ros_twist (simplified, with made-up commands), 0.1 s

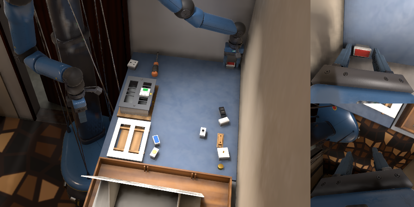R 284 -161 989, 0 0 -100, 97 -25 0, 53. L 307 691 856, 0 0 -100, -69 -73 0, 56. Base. Camera 1297 -475 2214, -54 37 -75, 56 83 0

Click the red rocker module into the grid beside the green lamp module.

right_twist: {linear: {x: 0.000, y: 0.000, z: 0.000}, angular: {x: 0.00, y: 0.00, z: 0.00}}
right_gripper: {position: 0.053}
left_twist: {linear: {x: 0.005, y: -0.004, z: -0.005}, angular: {x: 0.00, y: 0.00, z: 0.00}}
left_gripper: {position: 0.056}
cmd_vel: {linear: {x: 0.000, y: 0.000}, angular: {z: 0.00}}
